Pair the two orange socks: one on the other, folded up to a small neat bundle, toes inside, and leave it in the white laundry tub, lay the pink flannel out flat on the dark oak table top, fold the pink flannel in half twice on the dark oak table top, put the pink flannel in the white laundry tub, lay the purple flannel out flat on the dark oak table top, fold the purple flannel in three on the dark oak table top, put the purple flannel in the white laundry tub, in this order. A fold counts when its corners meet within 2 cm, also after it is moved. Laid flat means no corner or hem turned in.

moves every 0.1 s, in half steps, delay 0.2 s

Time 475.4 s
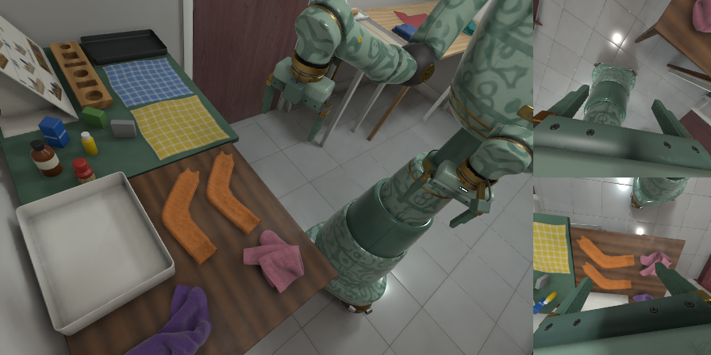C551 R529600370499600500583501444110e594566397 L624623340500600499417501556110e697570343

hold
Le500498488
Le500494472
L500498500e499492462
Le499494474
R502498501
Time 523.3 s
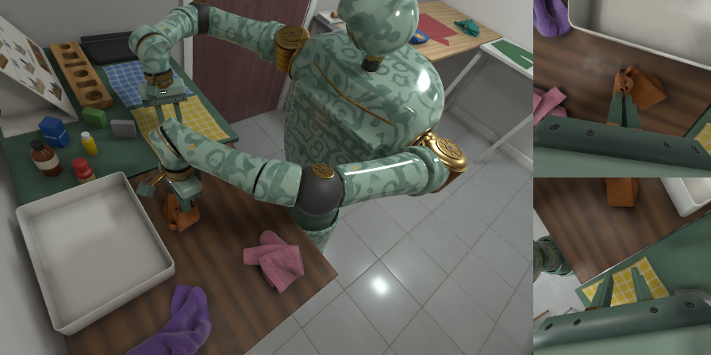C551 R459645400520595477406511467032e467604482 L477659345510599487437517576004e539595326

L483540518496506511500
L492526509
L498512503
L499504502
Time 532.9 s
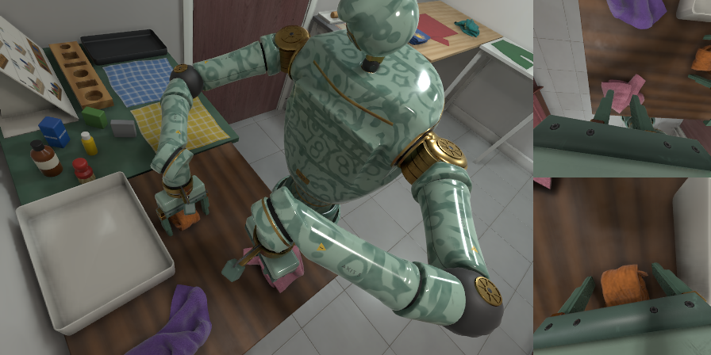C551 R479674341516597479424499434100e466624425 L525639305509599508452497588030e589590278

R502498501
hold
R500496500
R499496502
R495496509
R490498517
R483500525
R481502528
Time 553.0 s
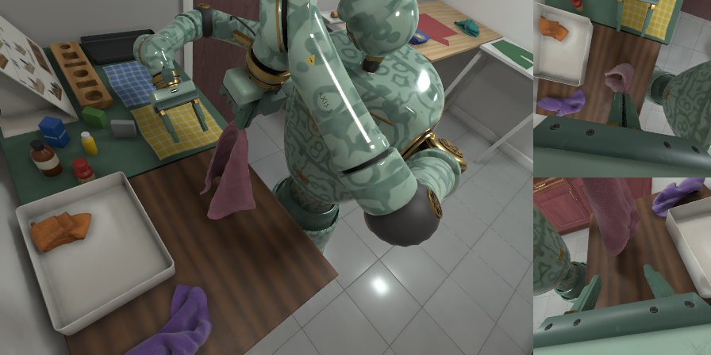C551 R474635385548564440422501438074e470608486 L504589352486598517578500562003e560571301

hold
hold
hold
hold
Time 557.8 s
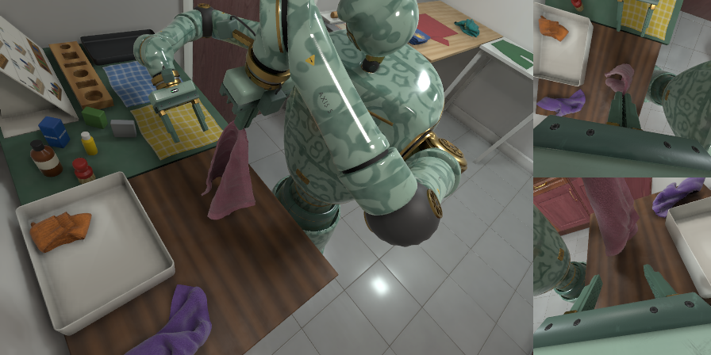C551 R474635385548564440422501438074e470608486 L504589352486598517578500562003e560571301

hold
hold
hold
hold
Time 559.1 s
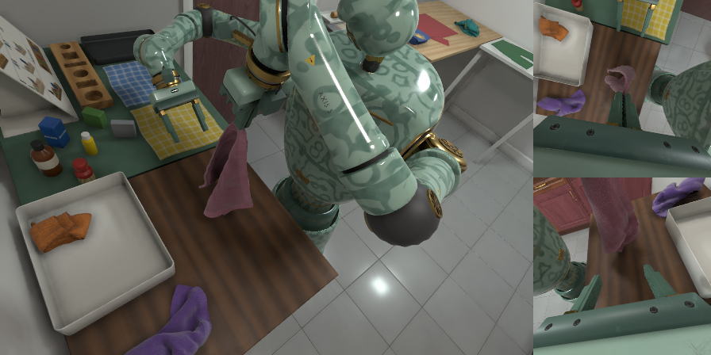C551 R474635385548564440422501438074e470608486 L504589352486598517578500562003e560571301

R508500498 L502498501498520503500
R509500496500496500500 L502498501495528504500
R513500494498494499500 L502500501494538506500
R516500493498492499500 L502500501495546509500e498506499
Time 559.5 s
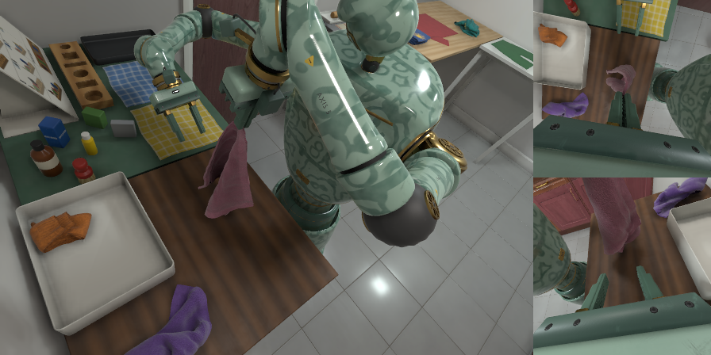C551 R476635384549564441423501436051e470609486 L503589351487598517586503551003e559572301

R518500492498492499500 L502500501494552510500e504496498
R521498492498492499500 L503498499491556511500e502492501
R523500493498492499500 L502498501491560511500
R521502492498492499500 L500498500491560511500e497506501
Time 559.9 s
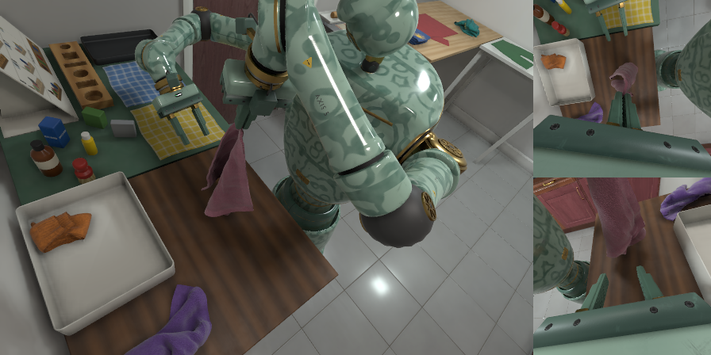C551 R479635382553563443427501432051e469610483 L504589351487598517598511516003e559572301

R520502491499492497500 L500500500491560511500e500500500
R520500491499492497500 L502498501493560512500e504496498
R521500492498492499500 L502498501493560512500e504496498
R521500492498492499500 L502498501491560511500
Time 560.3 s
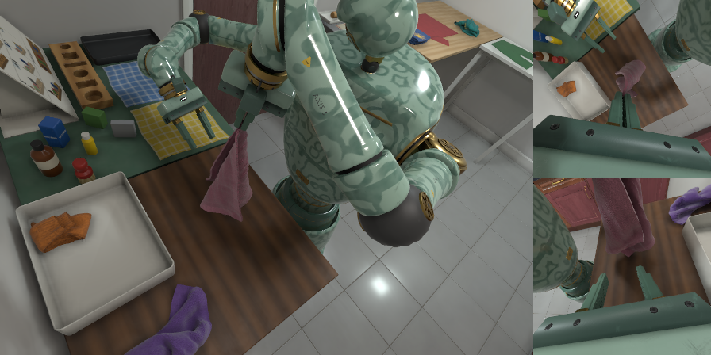C551 R484636380557562446431501427051e468612480 L503589352487598517594518471003e558573301

R521500492498492499500 L502500501491560511500e500500500
R520500491498490499500 L500500500491560511500e503496499
R521500492498490496500 L503498499493560512500
R521500492498492496500 L502498501493560512500e497504501
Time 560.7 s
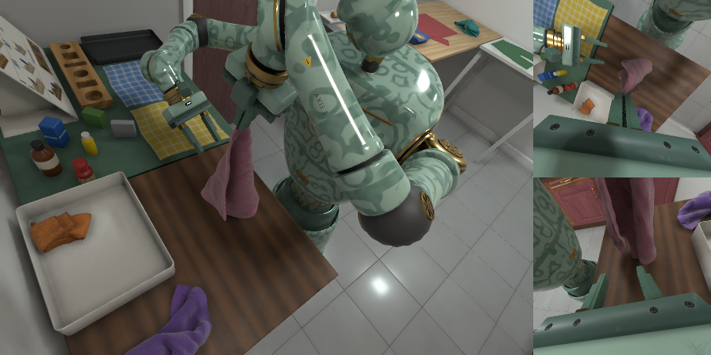C551 R488636378561561450436501423051e467613477 L503589351487598516570521432003e559572301

R518502492497492498500 L500500500491560511500e500500500
R518500492498492499500 L500498500491558511500e503496499
R518500492499494497500 L502498501494556510500
R518500492498494499500 L502498501494550510500e500498500
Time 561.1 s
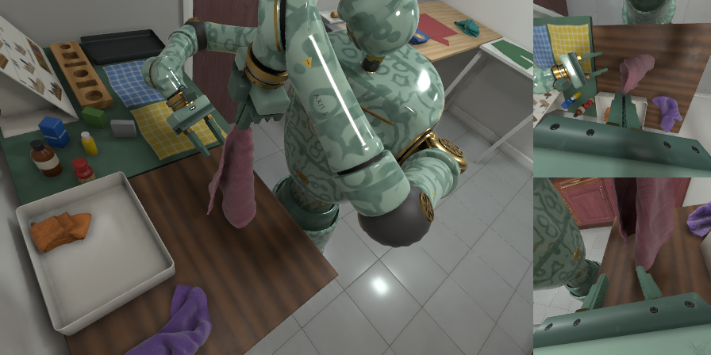C551 R492637377566559453441501419051e466615474 L503589351486598516532520407003e558573301

R515500495498494499500 L502500501493540508500
R512498496498496499500 L502498501494532506500e503496499
R508500498498498499500 L502498501498524503500
R505500499498498499500 L502498501499514502500e503496499
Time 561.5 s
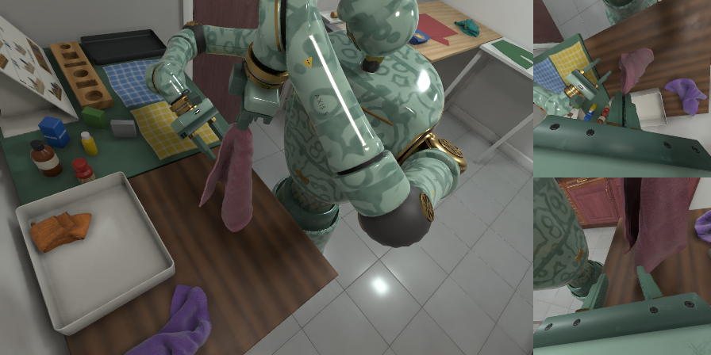C551 R495637375568558455444500417051e465616472 L503589351486598516500517401003e558573301

L502500501499508502500
hold
hold
L500498500
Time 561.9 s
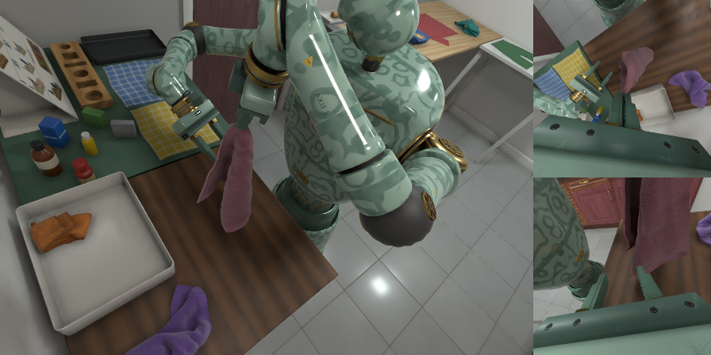C551 R496637375569557455445500416051e465617471 L504589352487598517493516402003e559573301

hold
hold
hold
hold
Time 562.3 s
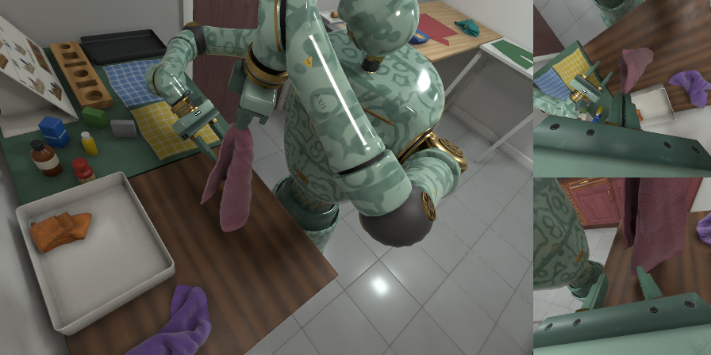C551 R496637375569557455445500416051e465617471 L503589351487598517493516402003e559572301

hold
hold
hold
hold
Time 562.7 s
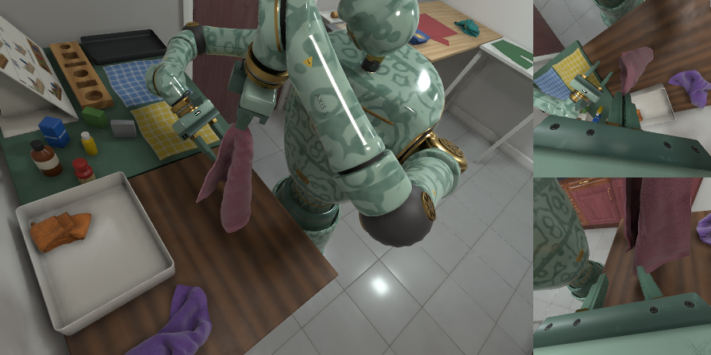C551 R496637375569557455445500416051e465617472 L503589351487598517493516402003e559572301

hold
hold
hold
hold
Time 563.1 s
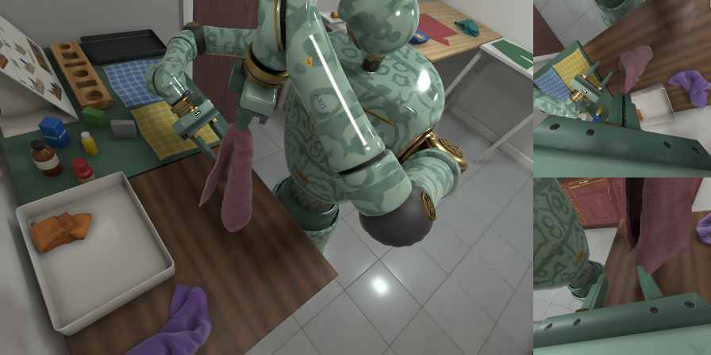C551 R496637375569557455445500416051e465617472 L503589351487598517493516402003e559572301

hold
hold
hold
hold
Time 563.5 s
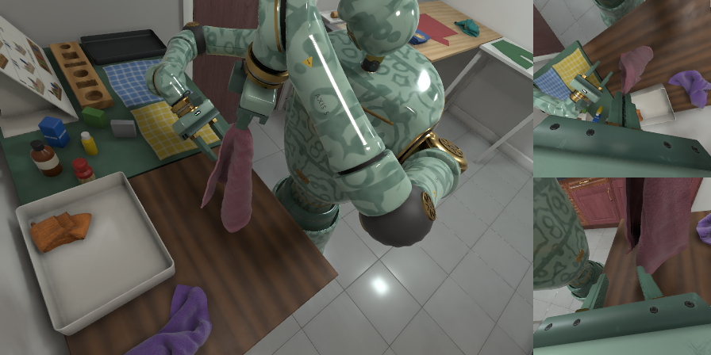C551 R496637375569557455445500416051e465617472 L503589351487598517493516402003e559572301

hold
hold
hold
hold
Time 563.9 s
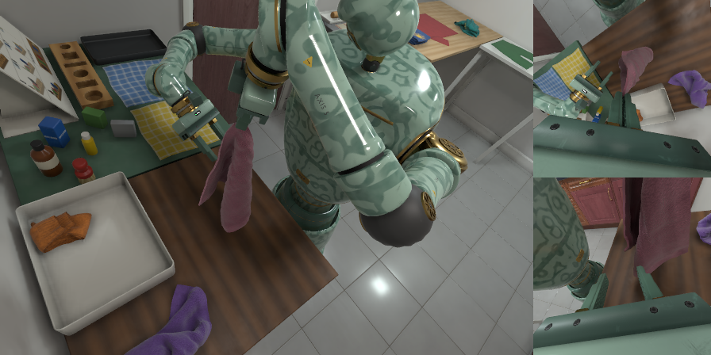C551 R496637375569557455445500416051e465617472 L503589351487598517493516402003e559572301

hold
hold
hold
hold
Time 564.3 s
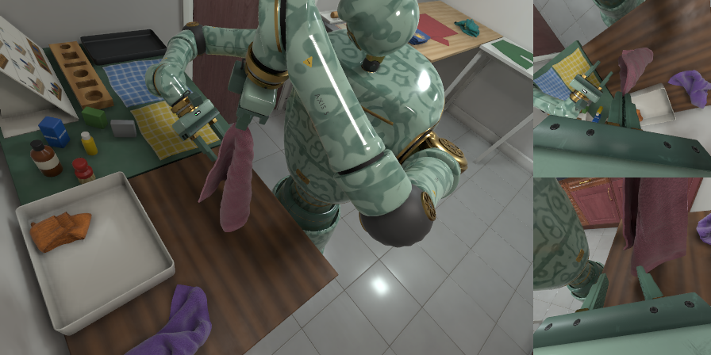C551 R496637375569557455445500416051e465617472 L503589351487598517493516402003e559572301

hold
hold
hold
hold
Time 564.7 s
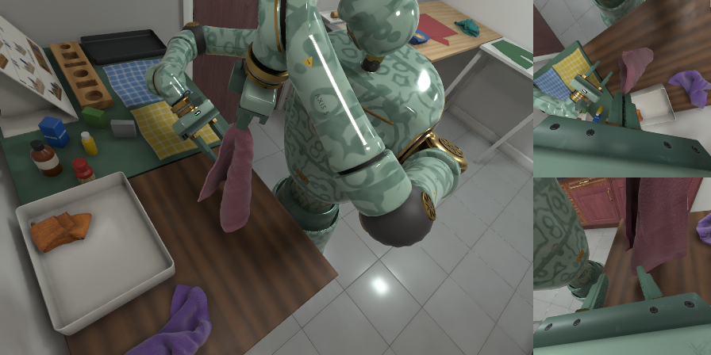C551 R496637375569557455445500416051e465617472 L503589351487598517493516402003e559572301

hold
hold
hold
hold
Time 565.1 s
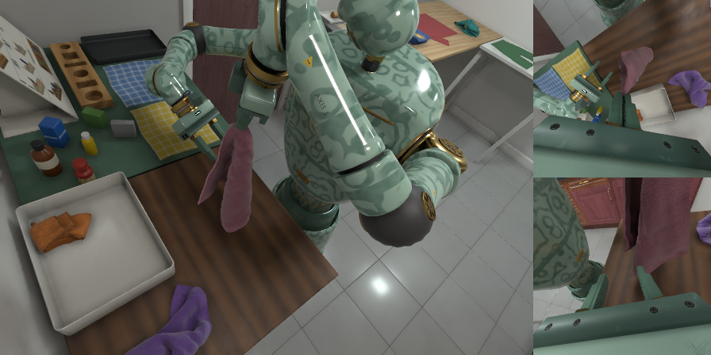C551 R496637375569557455445500416051e465617472 L503589351487598517493516402003e559572301

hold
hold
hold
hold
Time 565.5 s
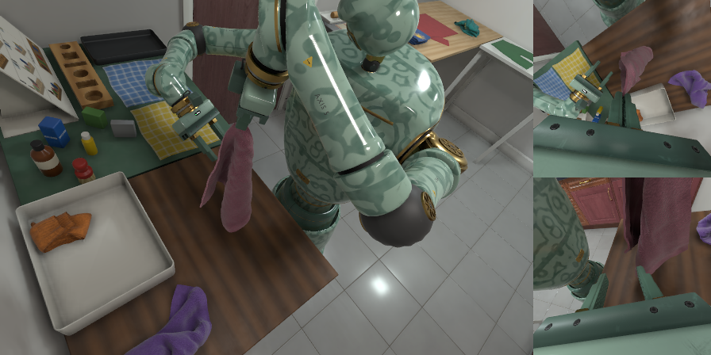C551 R496637375569557455445500416051e465617472 L503589351487598517493516402003e559572301

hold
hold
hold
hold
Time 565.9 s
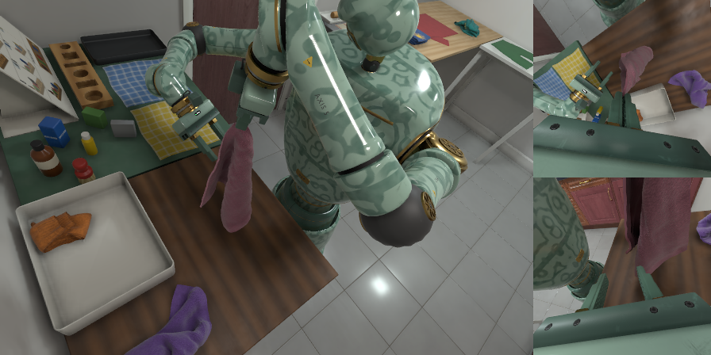C551 R496637375569557455445500416051e465617472 L503589351487598517493516402003e559572301

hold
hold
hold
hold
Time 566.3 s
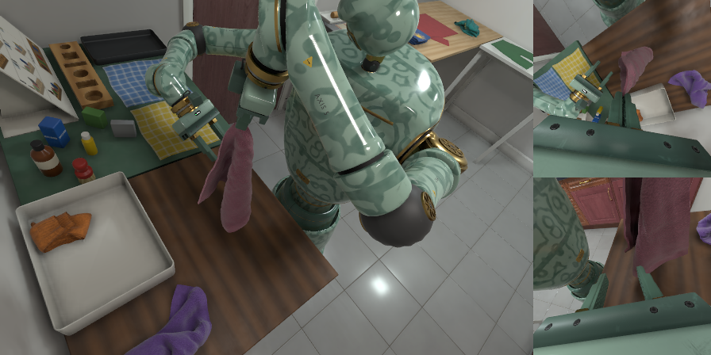C551 R496637375569557455445500416051e465617472 L503589351487598517493516402003e559572301

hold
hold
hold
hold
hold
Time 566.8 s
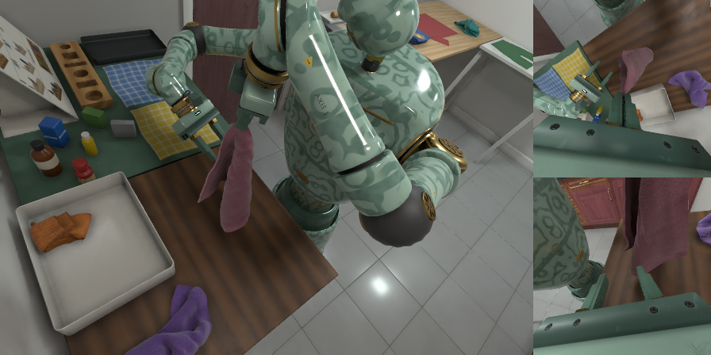C551 R496637375569557455445500416051e465617472 L503589351487598517493516402003e559572301

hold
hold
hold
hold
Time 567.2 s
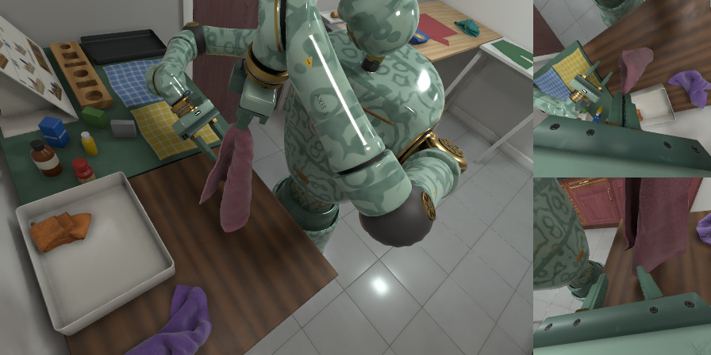C551 R496637375569557455445500416051e465617472 L503589351487598517493516402003e559572301

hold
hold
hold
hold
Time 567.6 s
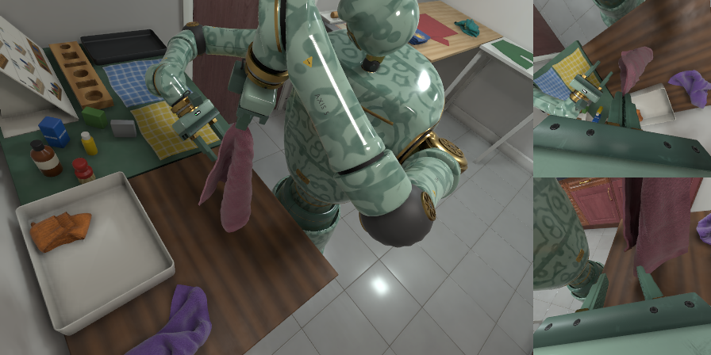C551 R496637375569557455445500416051e465617472 L503589351487598517493516402003e559572301

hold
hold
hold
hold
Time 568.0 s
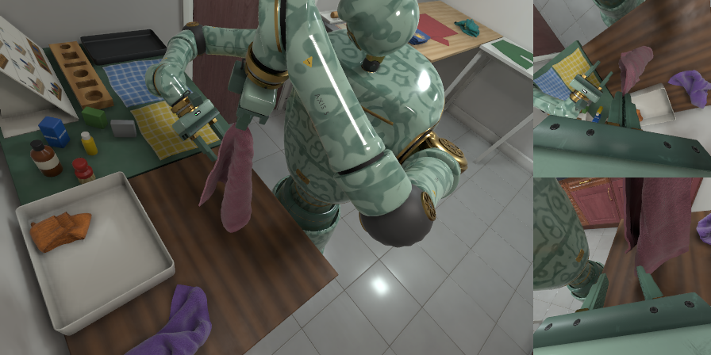C551 R496637375569557455445500416051e465617472 L503589351487598517493516402003e559572301

R502500501500502500490 L502498501500496500500
R500500500 L502498501501492498500
R499500502502504501500 L502498501501488498500
R499502502502508501500 L500500500502482497500
R497504501502510501500 L502500501503476495500
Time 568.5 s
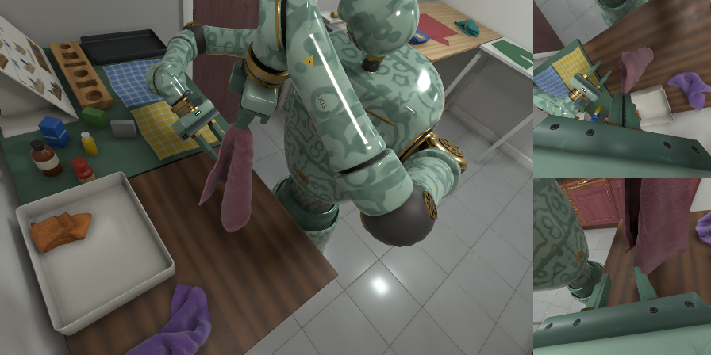C551 R495637375568557454444500417041e465616472 L503589351486598516499516401003e559572301

R496504502500512500500 L502498501505472496500
R496504502500516500500 L502498501506464494500
R495506501501518503500 L502498501507458492500
R493506503501518503500 L502498501505458491500
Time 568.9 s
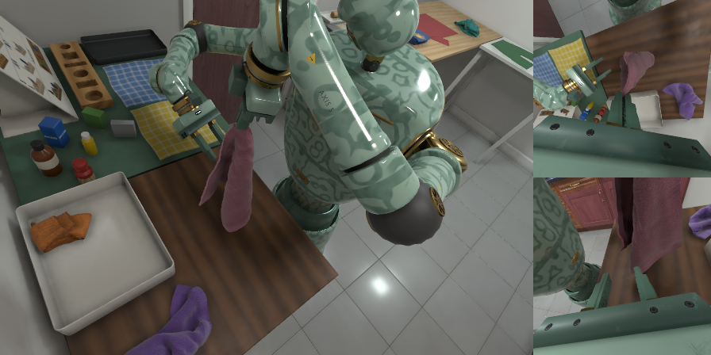C551 R494638375563558448436501423041e467616476 L503589351486598517521519404003e561569301

R493506503500516500500 L500498500505458491500
R495506501500516500500 L502498501506462494500
R496506502500514500500 L502500501505468496500
R497504501500510500500 L503500499503474495500
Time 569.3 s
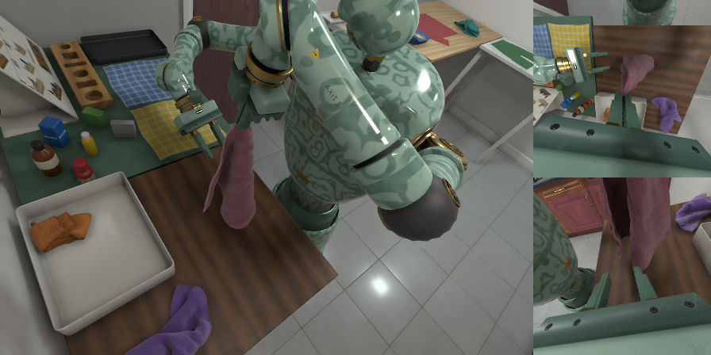C551 R493640376556558441427500432041e469615481 L503589352486598517550521416003e563565301

R497502501500508500500 L500498500503478495500
R499502502498506499500 L500498500502484497500
R499500502498504499500 L502498501501490498500
R499500502500502500500
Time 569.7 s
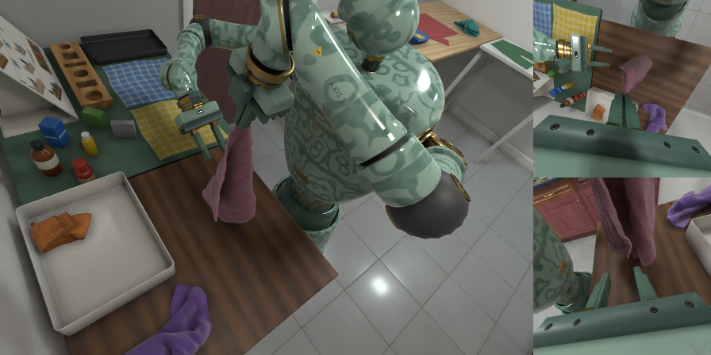C551 R492640376552557437423500437041e470615483 L503589351487598517564521426003e564563301

hold
hold
hold
hold
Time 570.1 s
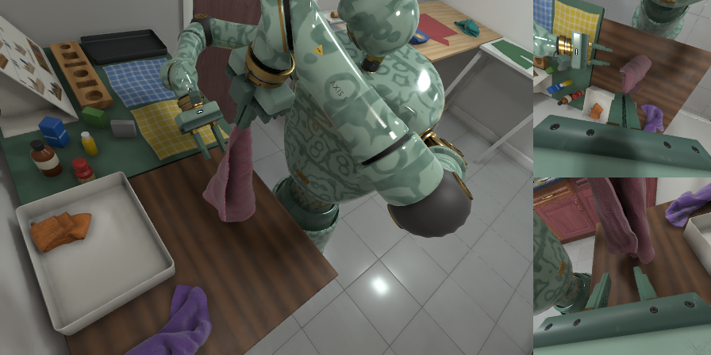C551 R492641376552557436422501437041e470614483 L503589351487598517565521427003e564563301

R503498499
hold
R502498501
hold
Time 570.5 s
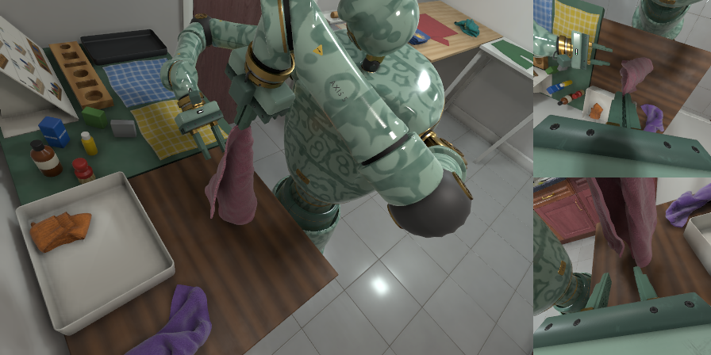C551 R492640376552557436422500437041e470614483 L503589351487598517565521427003e564563301

hold
hold
hold
hold
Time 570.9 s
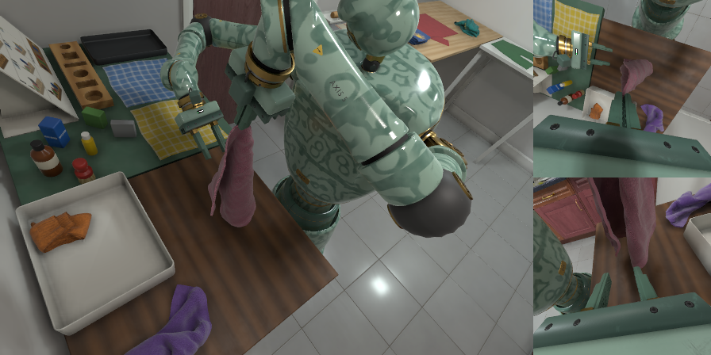C551 R492640376552557436422500437041e470614483 L503589351487598517565521427003e564563301

hold
hold
hold
hold
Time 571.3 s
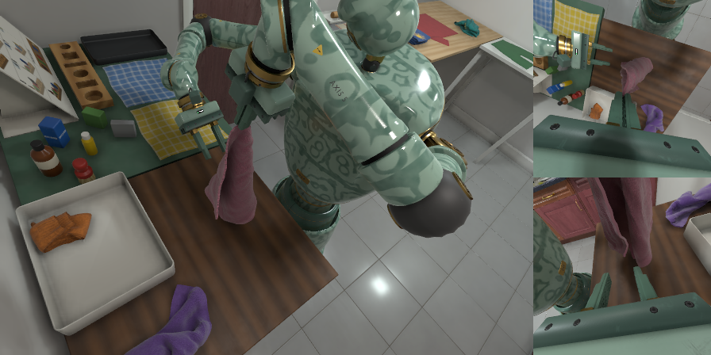C551 R492640376552557436422501437041e470614484 L503589351487598517565521427003e564563301

hold
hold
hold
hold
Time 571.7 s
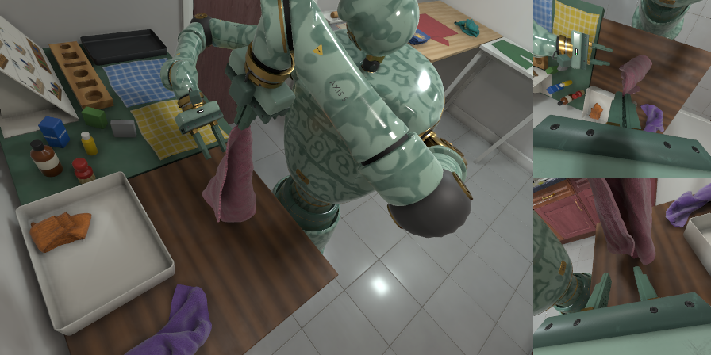C551 R492640376552557436422500437041e470614484 L503589351487598517565521427003e564563301

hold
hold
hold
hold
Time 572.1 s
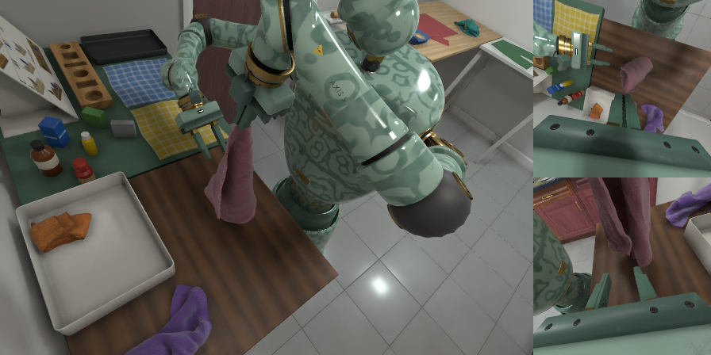C551 R492640376552557436422500437041e470614484 L503589351487598517565521427003e564563301

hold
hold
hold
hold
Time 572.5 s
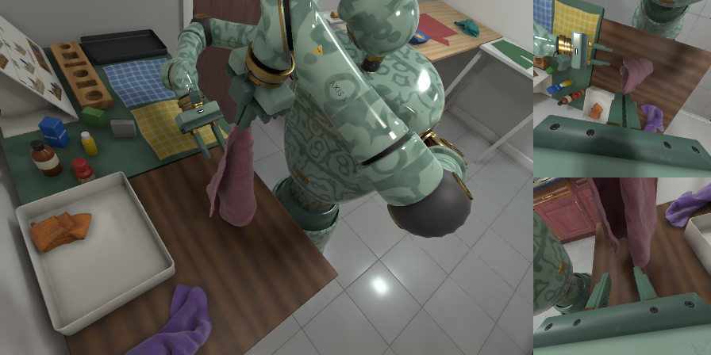C551 R492640376552557436422500437041e470614483 L503589351487598517565521427003e564563301

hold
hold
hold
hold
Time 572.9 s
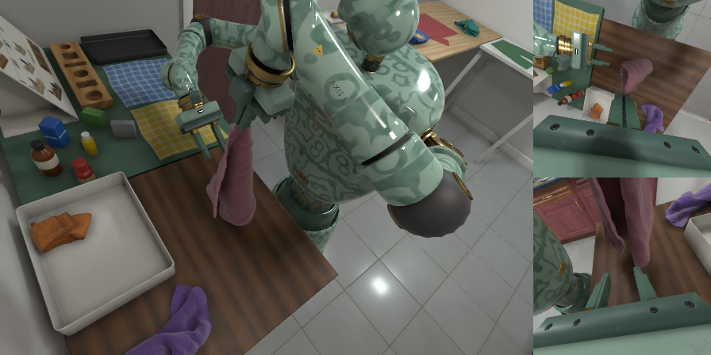C551 R492640376552557436422500437041e470614483 L503589351487598517565521427003e564563301

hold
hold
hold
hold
